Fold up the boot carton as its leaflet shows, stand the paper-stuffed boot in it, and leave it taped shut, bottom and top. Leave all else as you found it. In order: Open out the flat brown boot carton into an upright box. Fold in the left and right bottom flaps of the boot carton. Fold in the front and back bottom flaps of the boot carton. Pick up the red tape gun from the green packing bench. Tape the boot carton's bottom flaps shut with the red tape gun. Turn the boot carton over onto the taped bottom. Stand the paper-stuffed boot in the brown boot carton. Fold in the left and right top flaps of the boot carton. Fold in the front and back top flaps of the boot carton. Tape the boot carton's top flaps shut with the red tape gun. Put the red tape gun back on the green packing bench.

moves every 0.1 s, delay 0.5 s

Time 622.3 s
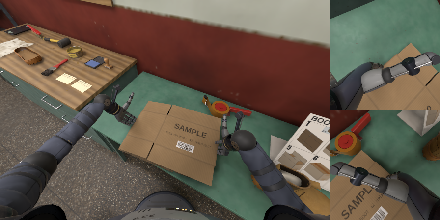C552 R551649320438567542573568500096t622501532i522611622m502633616r483628613l470609599e595619230 L457656358584553485542421455096t622499531i522386620m506382623r488386618l470391599e397606279 E500552

R472473512504498511500 L506507495495501491500m497508504r495489495
R470475512504498511500 L504507496495501490500r498488494
R467478513504498512500 L502507497494501489500m500511504r501488494
R464481515504498512500 L500506498493501488500m501513504r503488494
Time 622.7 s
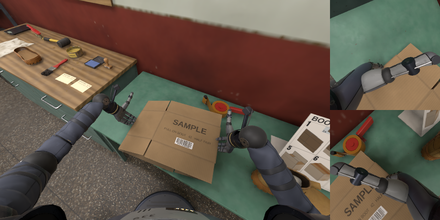C552 R550637320433561543568573502096t622501532i522611622m503630618r484624615l470609599e597618232 L456656358585550484539419456096t622499531i522386620m505384623r486388620l470391599e397606278 E500552

R460486516503498511500 L499505499493501486500m501514504r505489494
R458491517 L499504501493501485500
R459496517r500497501 L499504501494501486500m498514504r502490494
R464495515502499506500i500504498r500499500 L499502501495501488500m497513503r498490495
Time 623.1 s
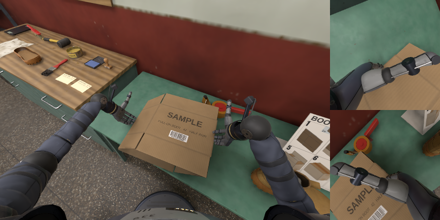C552 R543624323430555545563577504096t622501532i522612622m504628619r484623615l470609599e593620242 L455655358588545483534417456096t622499531i522386620m502380623r484385619l470391599e397606279 E500552

R467495513i501506497e478502518 L501500500496501490500m498510502r494488494
R468498512e480500518 L502500500497501492500m498507501r491490495
R468504513i500502499 L501501500497501492500m500502500r491492497
R468508513i500498501 L499502500497501492500m502498499r491496499
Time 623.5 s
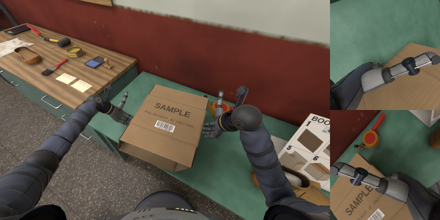C552 R530616328426549546558581506096t622501532i522612622m505615624r485614620l470609599e585622254 L453654358593532480523410462096t622499531i522386620m505383624r490385619l470391599e399606279 E500552

R467511512 L497503499497501492500m505496499r492499500
R468512512i500498501 L497503499497500492500m506495499r494499500
R469512512 L497502500497500493500m506497500r499497499
R474511510 L498501500498500495500t500500501i499502501m503499501r504496498
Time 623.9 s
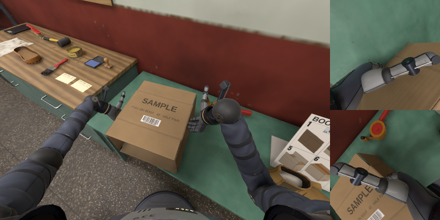C552 R516614333424546546555583508096t622501532i522617619m504615624r485613620l470609599e575623262 L451653359596520479512407466096t622499531i522386620m502388625r488383617l470391599e400606281 E500552

R499506498504500500500m500493502e507501493 L501500498504500502500t499503506i499503502m499503502r508494497
R526500486508500499500e531503478 L504498495512500510500i500501501m496503501r508493496
R543497478509499499500e543503467 L506497492516500515500m496502500r508491495
R547497476509499498500e546500461 L506496492517499516500t500501500i500498499r504491495
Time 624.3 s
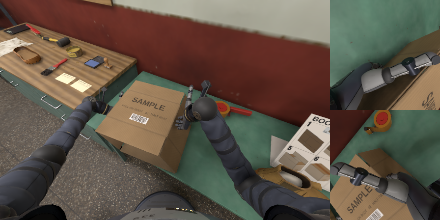C552 R502618338424545546554584508096t622501532i522615620m504616624r485613620l470609599e566624266 L449653359597510478503405469096t622499531i522384620m506381623r482386619l470391599e403606283 E500552

R546498476510500497500e548495456 L503497493517498514500t500500498r497494496
R542500477512500497500e548491450 L500497492518498510500t500501500r493500500
R533504478515499496500 L498496490519500504500t500501502m499501500r495505503
R524509479519498495500 L497494489519501497500r498506504
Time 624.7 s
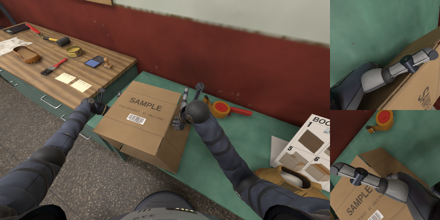C552 R502620337425545549557581511096t622501532i522615620m503612625r485613620l470609599e568624264 L449653359597512480504406465096t622497528i522387621m507383624r489386619l470391599e402607280 E500552

R517514479522498494500 L495493488520502492500r500505503
R515516479524498493500 L494494487522502489500t500500499
R513517479524498493500 L493494487523503488500
R513517479524497494500e485483428 L493494487522503488500
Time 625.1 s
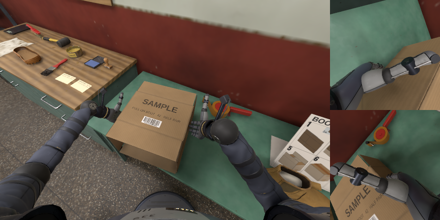C552 R521619328427541554560576524096t622501532i522615620m503611625r485613620l470609599e587623246 L450653356593536488523421443096t622499530i522385620m505383624r489378615l470391599e393609268 E500552

R513517479525497494500e458489423 L493494487522503488500
R513518479523498494500e441492430 L494495488521502489500
R508513485514499495500 L496496492514501493500
hold
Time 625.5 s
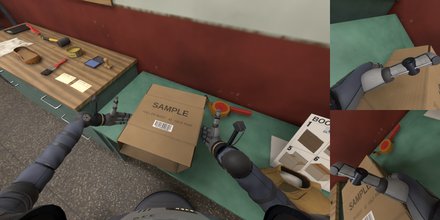C552 R530624319428529563565559547096t622501532i522615620m503612625r485613620l470609599e599615219 L448650351595530496515440421096t622499532i522385620m504384624r487384619l470391599e390612255 E500552

hold
R500501502
hold
hold
